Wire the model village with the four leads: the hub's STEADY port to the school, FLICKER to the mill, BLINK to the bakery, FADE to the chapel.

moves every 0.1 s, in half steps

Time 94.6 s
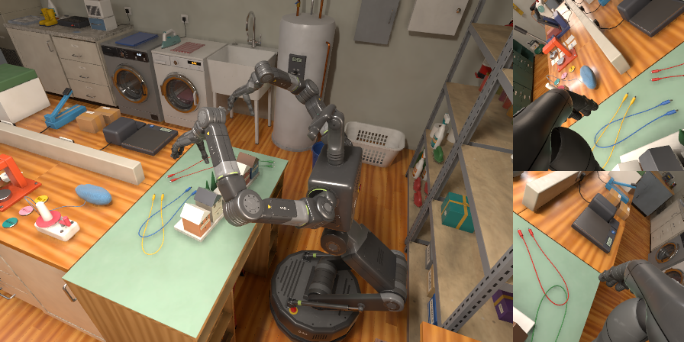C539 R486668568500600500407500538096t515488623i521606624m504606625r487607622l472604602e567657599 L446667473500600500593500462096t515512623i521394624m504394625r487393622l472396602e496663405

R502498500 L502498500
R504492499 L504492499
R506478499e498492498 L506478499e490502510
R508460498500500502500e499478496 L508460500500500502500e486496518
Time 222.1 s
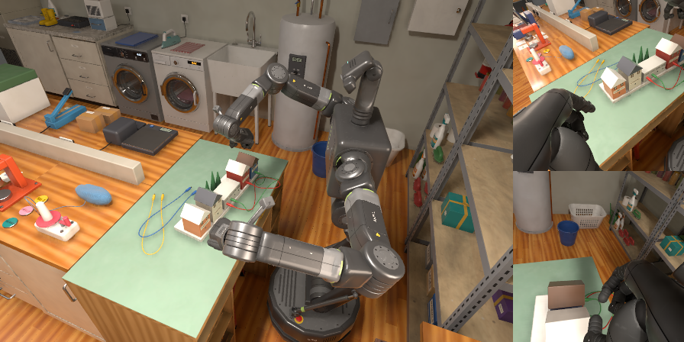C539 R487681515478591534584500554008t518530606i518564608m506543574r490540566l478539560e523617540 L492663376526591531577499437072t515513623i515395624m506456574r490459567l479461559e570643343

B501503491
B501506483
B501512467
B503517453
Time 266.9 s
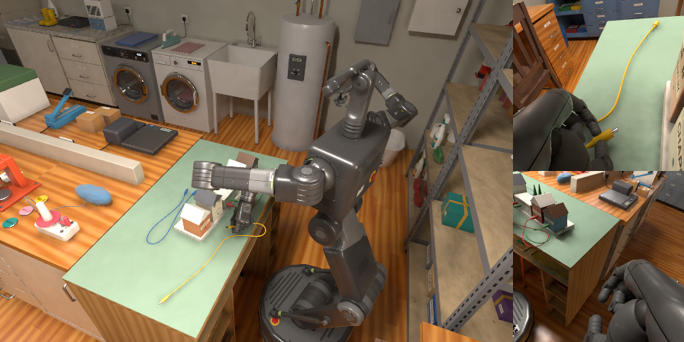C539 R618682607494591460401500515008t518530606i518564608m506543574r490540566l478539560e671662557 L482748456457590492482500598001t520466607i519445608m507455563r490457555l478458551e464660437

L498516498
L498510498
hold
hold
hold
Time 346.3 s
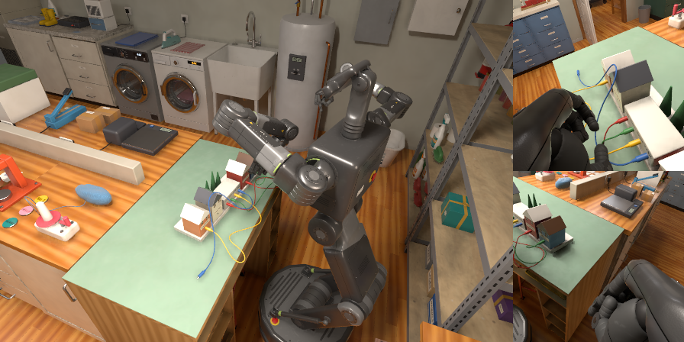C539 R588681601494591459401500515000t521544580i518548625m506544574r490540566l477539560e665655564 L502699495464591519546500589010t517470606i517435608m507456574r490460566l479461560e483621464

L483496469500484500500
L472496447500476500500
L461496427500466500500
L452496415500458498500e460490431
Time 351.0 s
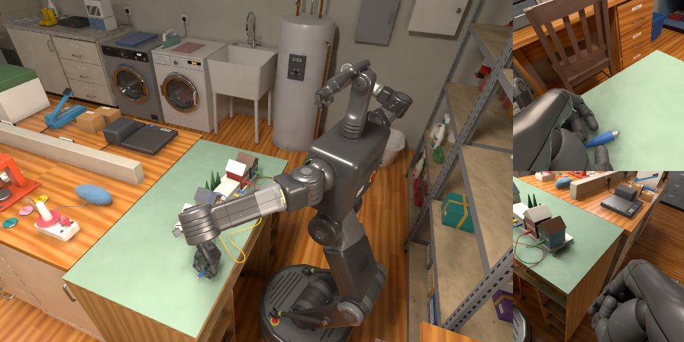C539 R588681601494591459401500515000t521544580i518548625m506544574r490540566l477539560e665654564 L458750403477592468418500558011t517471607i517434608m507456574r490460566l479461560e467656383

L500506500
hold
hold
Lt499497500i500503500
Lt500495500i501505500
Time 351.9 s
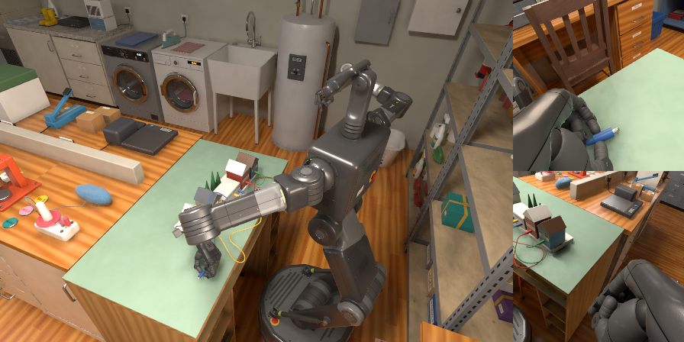C539 R589681601494591459401500515000t521544580i518548625m506544574r490540566l477539560e665654564 L458750403477592468418500558003t518467606i518442608m507456574r490460566l479461560e467656383

Lt499498500i500505500
Lt499499499i500501499
L498502498t500495497i501504497m500500498r500499498l500500498
Lt501490495i502508495m500500497r500500497l500500497
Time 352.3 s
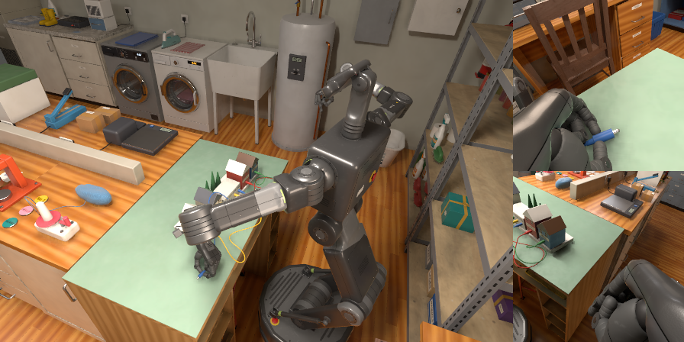C539 R589681601494591459401500515000t521544580i518548625m506544574r490540566l477539560e665654564 L458751403477592468418500558001t518466605i519443607m507456573r490460565l479461559e467657383

Lt501490495i502509495m500500497l501500497
Lt501493498i501507498m500500497r500500497l501500497
Lt500496499i500504499m500500497r500500497
Lm500500497r500500497l500500498
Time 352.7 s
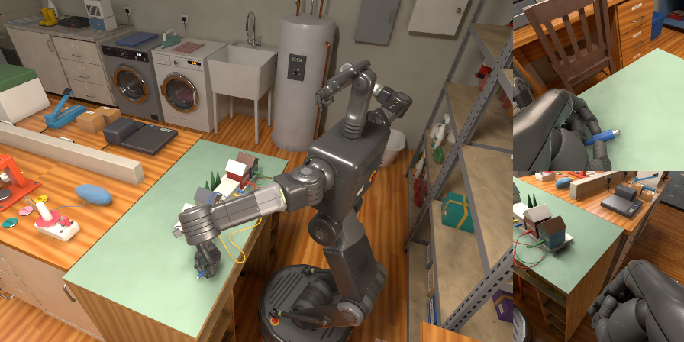C539 R589681601494591459401500515000t521544580i518548625m506544574r490540566l477539560e665654564 L458750403477592468418500558000t518465606i519444607m507456569r490460562l479461556e467657383

Lt501494497i501506497m500500497r500500497l500500498
Lt501493497i501507497m500500497l500500498
Lt501492496i501508496m500500497r500499497l500499498
Lt501491495i501509495m500500497l500499498
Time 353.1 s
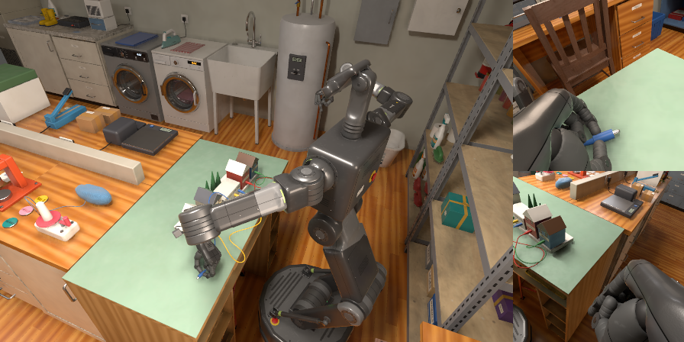C539 R589681601494591459401500515000t521544580i518548625m506544574r490540566l477539560e665654564 L458750403477592468418500558000t518465605i519444607m507456565r491460558l479460553e467657383

Lt501489495i502510495
L498498500m500499498r499499499l500499499
L498494500
L500488498t501491496i501508495r499499499l500499499
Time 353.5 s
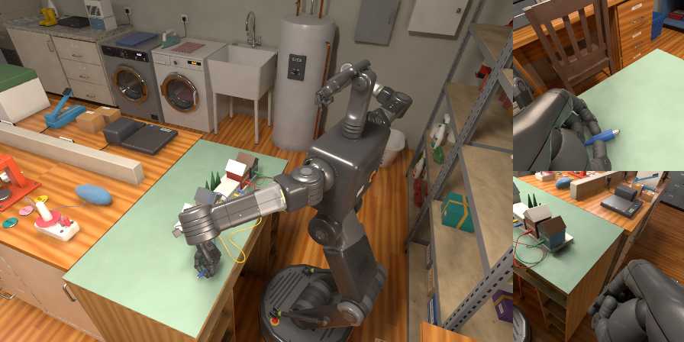C539 R588681601494591459401500515000t521544580i518548625m506544574r490540566l477539560e665654564 L458750403477592468418500558000t518465606i519444607m507455563r490459557l479459552e467656383

L500482498t501495498i501505497r500499499l500499499
L500472500t501496498i501504498
L500466500r500498499
L500468500
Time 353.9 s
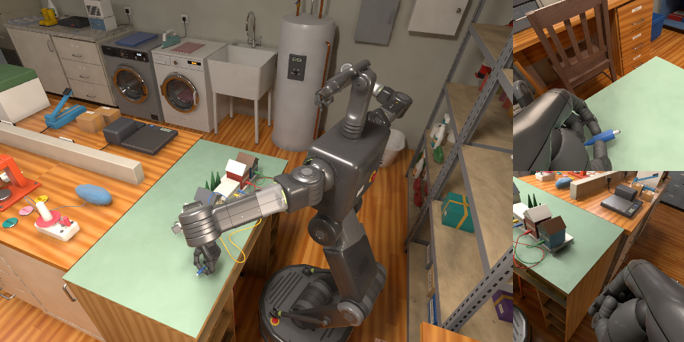C539 R588681601494591459401500515000t521544580i518548625m506544574r490540566l477539560e665654564 L458744403477592468418500558001t518465606i519444608m507455563r490457556l478458551e468654380

L500476498
L498486498
hold
hold
L500500500
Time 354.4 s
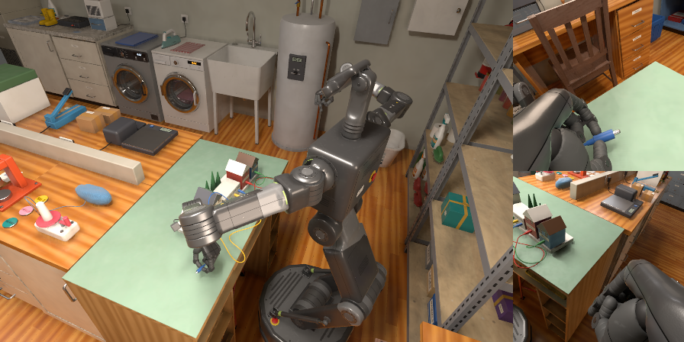C539 R588681601494591459401500515000t521544580i518548625m506544574r490540566l477539560e665654564 L458742403477592468418500558001t518465606i519444608m507455563r490457555l478458551e469653379

hold
L501498494500502500500t501495498i501506497
L498496484500506500500t501494498
L498492464500512502500t501493497i501507496
L497486441503520503500
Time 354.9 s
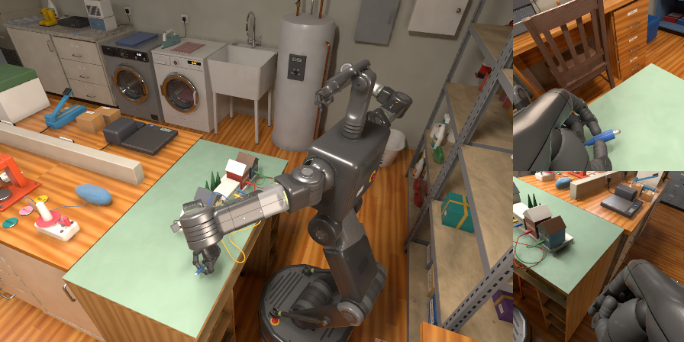C539 R588681601494591459401500515000t521544580i518548625m506544574r490540566l477539560e665654564 L458741400475592469421499561001t518465606i519444608m507455563r490457555l478458551e470653375

L496482421503528503500
L495476407503532503500
L494474403501534506500t501492496i501508496
L497474406501536506500t501493497i501507497
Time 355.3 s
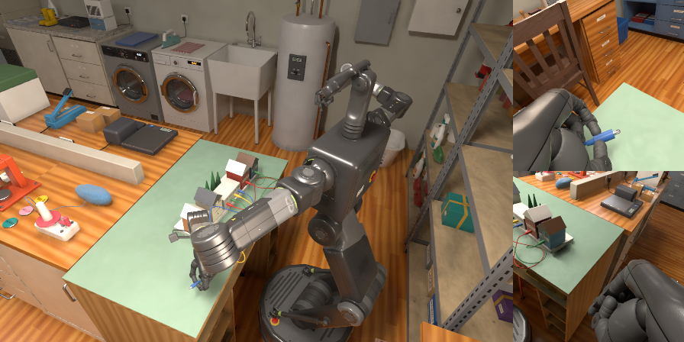C539 R588681601494591459401500515000t521544580i518548625m506544574r490540566l477539560e665654564 L456737382467592477436496576001t518465606i519444608m507455563r490457555l478458551e483651357

L500476426501542506500t501491496i502508496
L502476452503548505500t501489495i502510494e584492436
L505478487506552507500t501488494i502511493
L512480518506554507500t501487493i502513492
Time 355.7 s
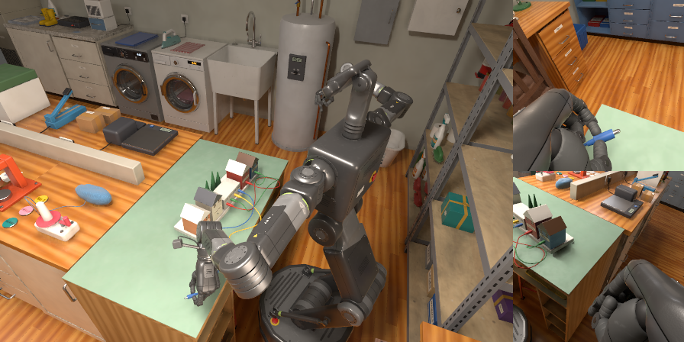C539 R589681600494591459401500515000t521544580i518548625m506544574r490540566l477539560e665654564 L457733372460591490459492591000t518465606i519444608m507455563r490457555l478458551e501650344

L517482549506550507500t501491496i501509495
L521484573503540505500t501493497i498508496
L521488594503526503500t502493497i500507496
L525492609i501507496
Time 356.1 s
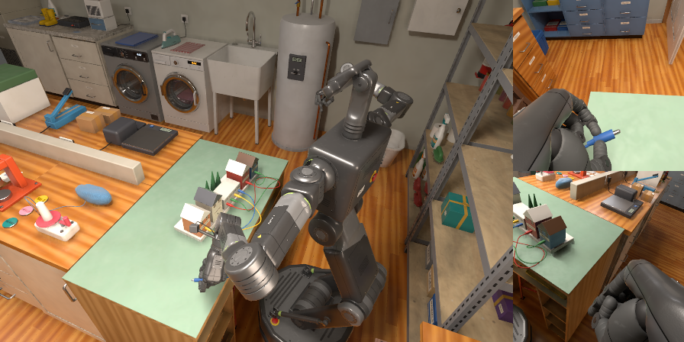C539 R589681600494591459401500515000t521544580i518548625m506544574r490540566l477539560e665654564 L461729386455589508492487599001t518465606i519444608m507455563r490457555l478458551e501649344

L527492619500504500500
L530494622500502500500t501492496i501508495
L529496620502504500500t501490495i502509494
L531496620502508500500t501489494i502510493e400512629
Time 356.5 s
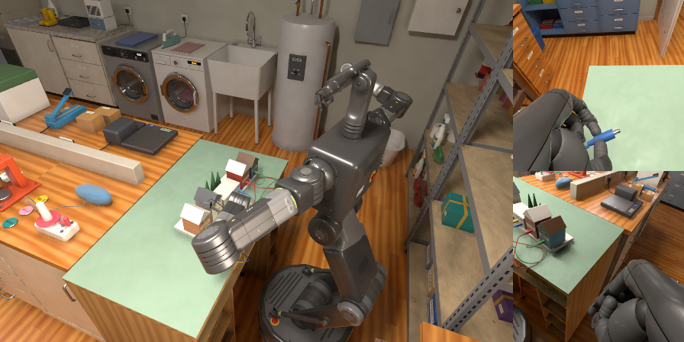C539 R588681601494591459401500515000t521544580i518548625m506544574r490540566l477539560e665654564 L467728411455589510495487599000t519465606i519444608m507455563r490457555l478458551e478653363

L532498614502512500500t501490496i502509495
L532500612502514500500t501489495i502510494
L531506608502518500500t502487494i503512493
L530508604504522499500t501492496i501508495e465508633
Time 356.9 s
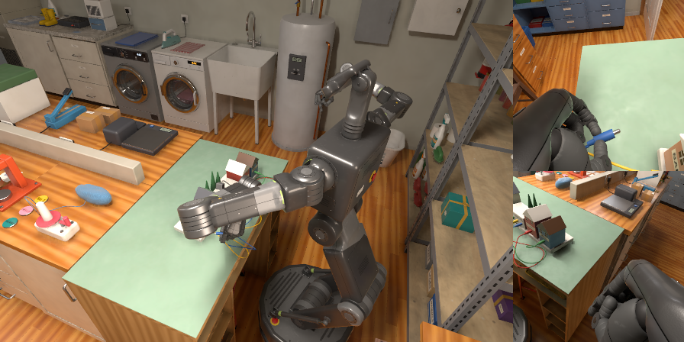C539 R589681601494591459401500515000t521544580i518548625m506544574r490540566l477539560e665654564 L474728434456588515505486599000t518465606i519444608m507455563r490457555l478458551e464657391

L526512595504524501500t501493497i501507496e473500617
L523516583506528501500e487504597
L518526570506532501500
L513532557506536499500
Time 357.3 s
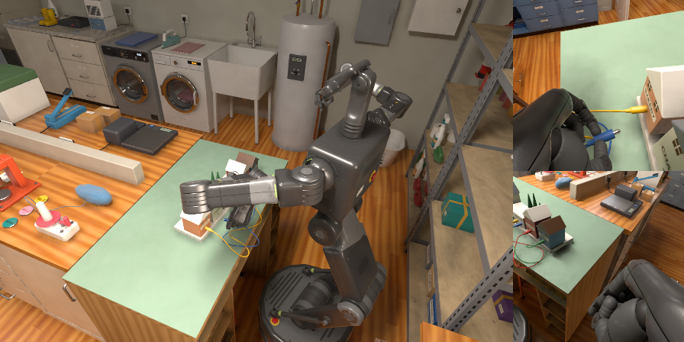C539 R589681601494591459401500515000t521544580i518548625m506544574r490540566l477539560e665654564 L479731452459587526524483596000t518465607i519444608m507455563r490457555l478458551e461658412

L507534541506534499500
L503532530506530499500t501491496i502508495
L499528521504522501500t501490495i502510494
L497520513502514500500t501491495i502509494
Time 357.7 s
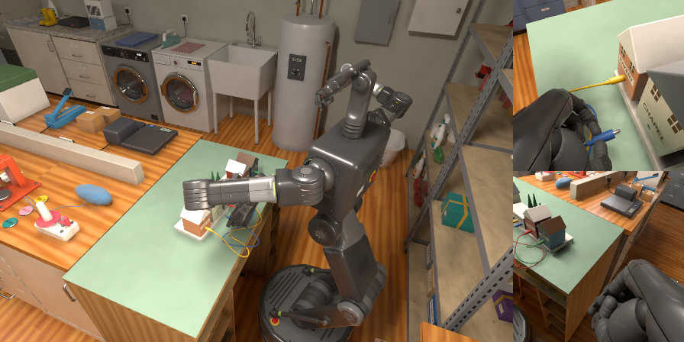C539 R588681601494591459401500515000t521544580i518548625m506544574r490540566l477539560e665654564 L481738460466587536543480588000t518465606i519444608m507455563r490457555l478458551e461661416

L497510507502508500500t501493497i501507496
L498504500
hold
hold
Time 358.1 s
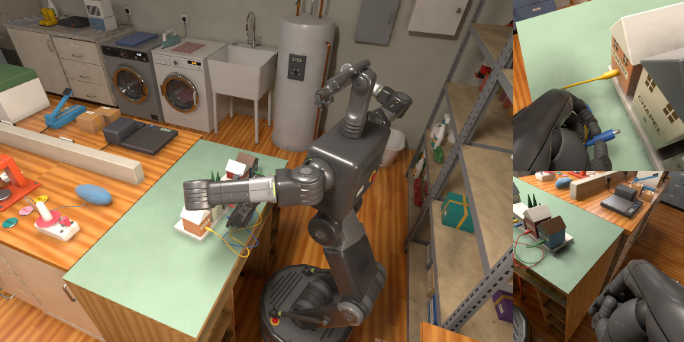C539 R589681601494591459401500515000t521544580i518548625m506544574r490540566l477539560e665654564 L480740461467586538546479587000t518465607i519444608m507455563r490457555l478458551e461661417

L500498498
hold
hold
L487500505
L476502510
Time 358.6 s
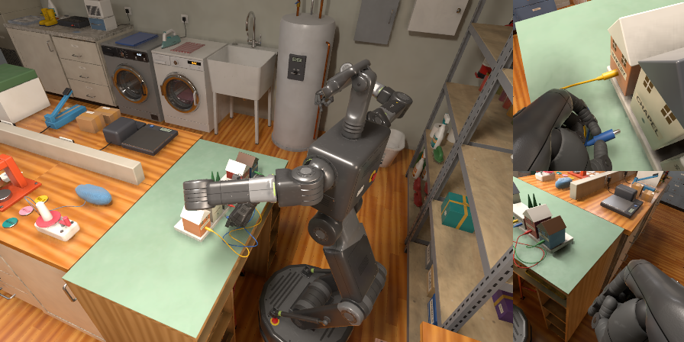C539 R589681601494591459401500515000t521544580i518548625m506544574r490540566l477539560e665654564 L479740462467586538546479587000t518465607i519444608m507455563r490457555l478458551e461661416

L470502511
L471504509
L480502504
L492500502
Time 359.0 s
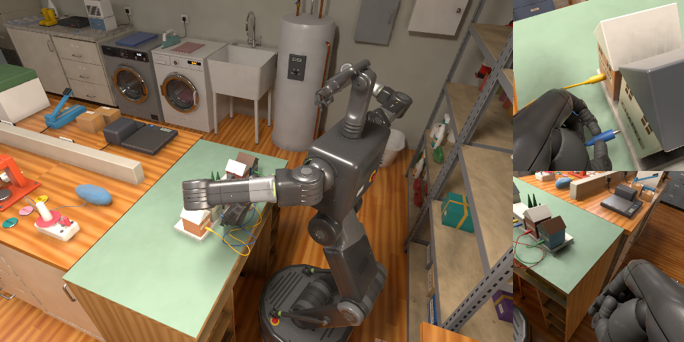C539 R588681601494591459401500515000t521544580i518548625m506544574r490540566l477539560e665654564 L474740463467586538546479587000t518465607i519444608m507455563r490457555l478458551e461660415

hold
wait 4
L499500496
hold
hold
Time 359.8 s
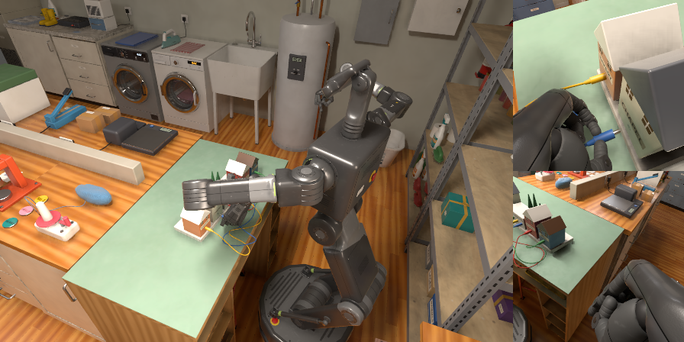C539 R588681601494591459401500515000t521544580i518548625m506544574r490540566l477539560e665654564 L475740463467586538546479587000t518465607i519444608m507455563r490457555l478458551e461660415

hold
L494498501
L489496505
L487496507
L487498507
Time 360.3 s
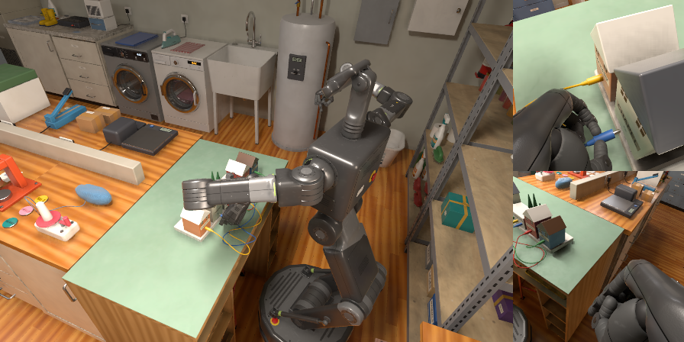C539 R588681601494591459401500515000t521544580i518548625m506544574r490540566l477539560e665654564 L473740464467586538546479587000t518465607i519444608m507455563r490457555l478458551e461659415

L487498505500502498500
L487496505499502496500
L489496505499502496500
L489496507497502497500t501492496i502509494
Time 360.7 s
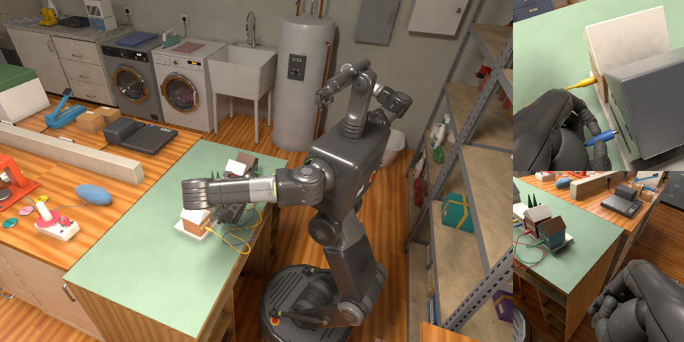C539 R589681601494591459401500515000t521544580i518548625m506544574r490540566l477539560e665654564 L472740465469587538546479586000t518465606i519444608m507455563r490457555l478458551e461658414

Lt502490495i502510493
Lt502489494i502512492
Lt503487494i503513492
Lt503486493i503515491
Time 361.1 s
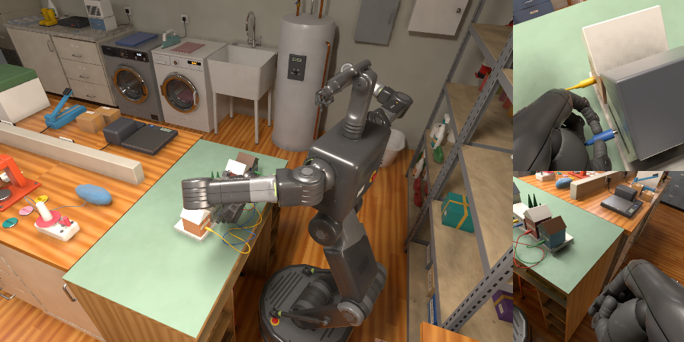C539 R589681601494591459401500515000t521544580i518548625m506544574r490540566l477539560e665654564 L471740465470588537546480586000t518464606i521444608m507455563r490457555l478458551e461658414

Li501516489
Lt503485492
hold
L491498504t503480488i504520485
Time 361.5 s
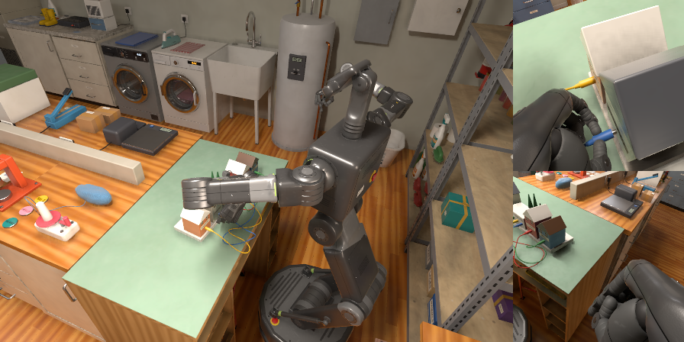C539 R589681601494591459401500515000t521544580i518548625m506544574r490540566l477539560e665654564 L471740465470588537546480586000t518464606i519444608m507455563r490457555l478458551e461658414

L489496505i505520484
L485494507t504479487
L483494508
L482496510
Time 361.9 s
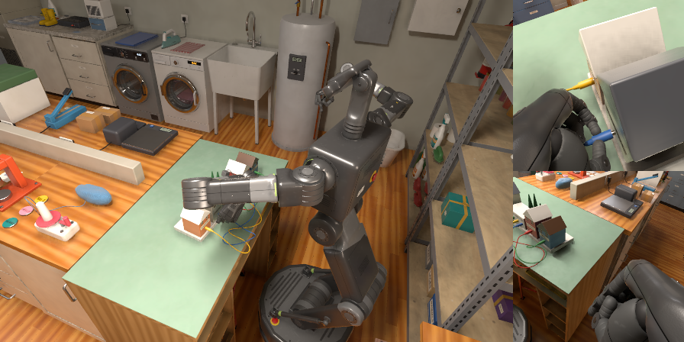C539 R589681601494591459401500515000t521544580i518548625m506544574r490540566l477539560e665654564 L471739465471588537546480586000t517464606i518444608m507455563r490457555l478458551e461657414

L480496513
L481496515
L482496512
hold
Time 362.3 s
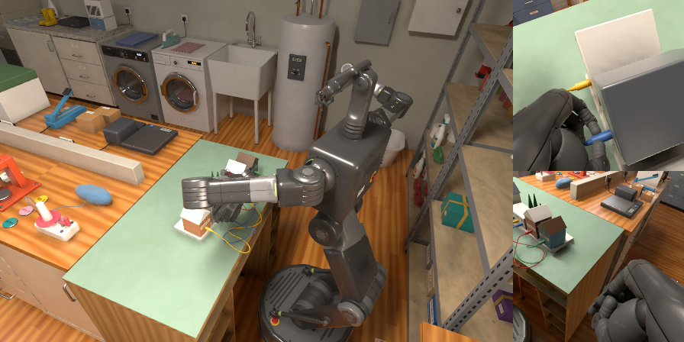C539 R589681601494591459401500515000t521544580i518548625m506544574r490540566l477539560e665654564 L469739466471588536546480586000t517464606i518444608m507455563r490457555l478458551e461657414

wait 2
L486498509
L489498507
L495498503
L500500498
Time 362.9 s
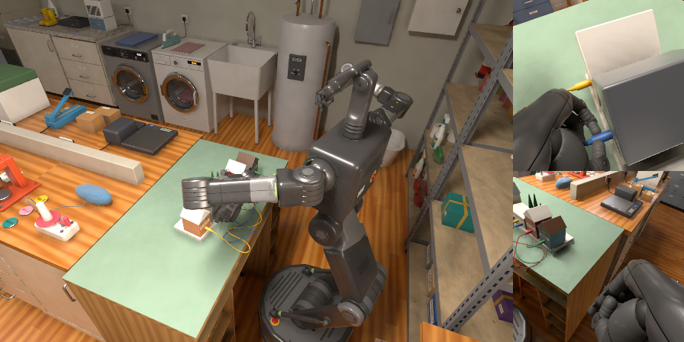C539 R589681601494591459401500515000t521544580i518548625m506544574r490540566l477539560e665654564 L469739466470588537546480586000t517464606i518444608m507455563r490457555l478458551e461657414

L505500493e500498502
L506500490e500498500
L505500493t505481489i505519486e500500500
Le500500498
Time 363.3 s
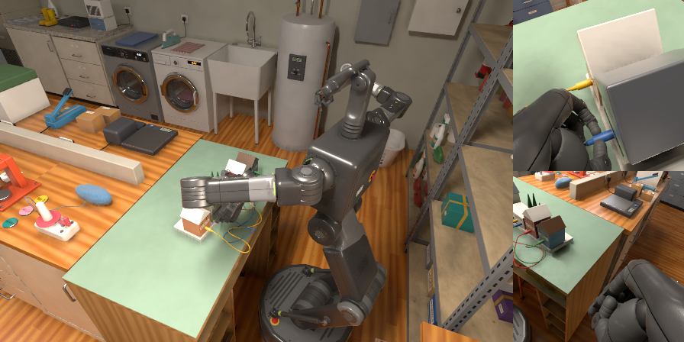C539 R588681601494591459401500515000t521544580i518548625m506544574r490540566l477539560e665654564 L470739466470588537547480586000t518464606i519444608m507455563r490457555l478458551e460657414

Lt504479487i505520484
hold
Lt503483491i504516489
L500500498t501494498i501506497
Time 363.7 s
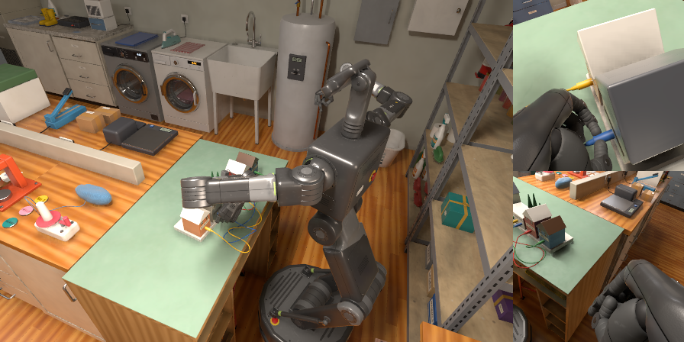C539 R588681601494591459401500515000t521544580i518548625m506544574r490540566l477539560e665654564 L470739466470588537547480586000t519465607i519444608m507455563r490457555l478458551e460657414

L498498500t500501500i500499500
Lt500502500
L498500500i500498500
L498500500t501503501i500498500
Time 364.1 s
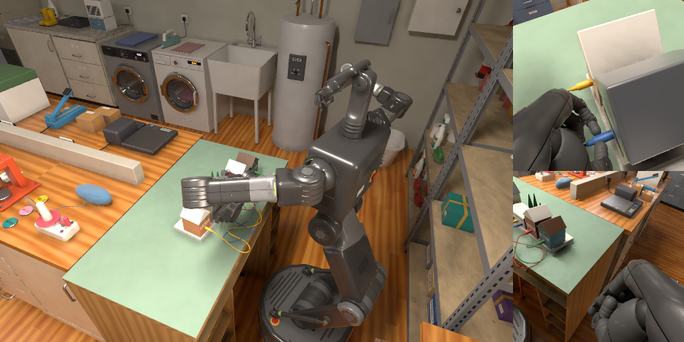C539 R589681601494591459401500515000t521544580i518548625m506544574r490540566l477539560e665654564 L470739466470588537546480586003t518467607i518442609m507455563r490457555l478458551e461657414

L500498498t500506501i499493499m500501502r500501501l500501501
L501492496i499493499m500501505r500501502l501503503
L503484493t499501499i499496499m500502507r500502506l500501504
L508476488t499498499m500501507r500501504l500501503
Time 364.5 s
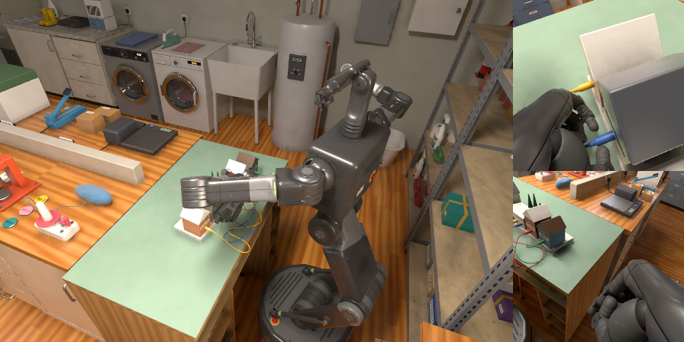C539 R588681601494591459401500515000t521544580i518548625m506544574r490540566l477539560e665654564 L470737465470588537547480586010t518471607i518436608m507457569r490458560l478460554e460656414

L512468483m499500506r500502506l501500505
L519454477500498500500r500501505l501501504
L525442476498496500500l501500504
L527428486494486501500m500500501r500500502l500500502
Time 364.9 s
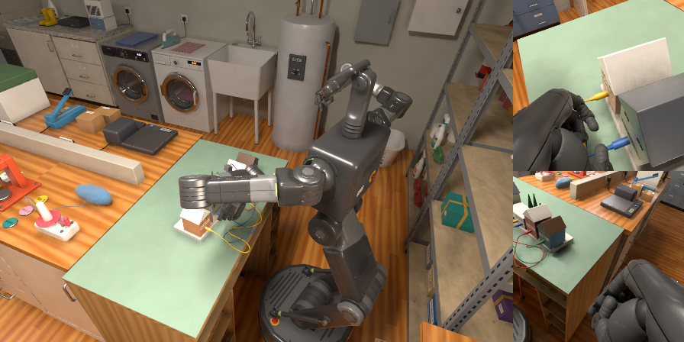C539 R588681601494591459401500515000t521544580i518548625m506544574r490540566l477539560e665654564 L475727461469588536545480587008t518470607i518436608m506457573r490460565l479461559e460652410

L528416498492476502500m500500501r500500501e498450548
L526404517487464505500e503418585
L525398529485456505500e515392603
L523394536484458504500e530376594
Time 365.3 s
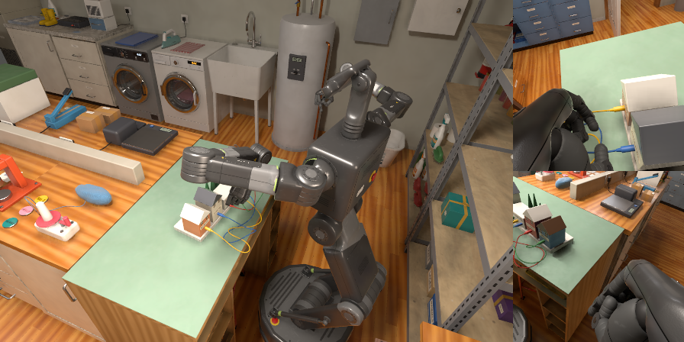C539 R588681601494591459401500515000t521544580i518548625m506544574r490540566l477539560e665654564 L480708464459589519522489597008t518469607i518436608m506457574r490460566l479461559e461638424

L518392535490464502500e544368568
L511392532494472501500e553368543
L509392531498478500500e563370527
L507394531500484500500e560392513
